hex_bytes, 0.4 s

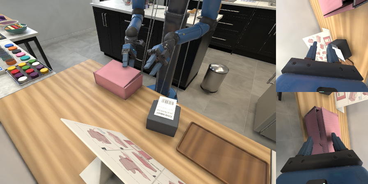R -50 409 653, -8 59 -80, -39 -76 -52, 63. L 63 334 516, -52 34 -78, 61 79 -7, 34. Base. Camera 1293, 1 68 74, 100 -2 0

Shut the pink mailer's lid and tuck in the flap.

7D677B84580080080056275A795863773883465A24800800800
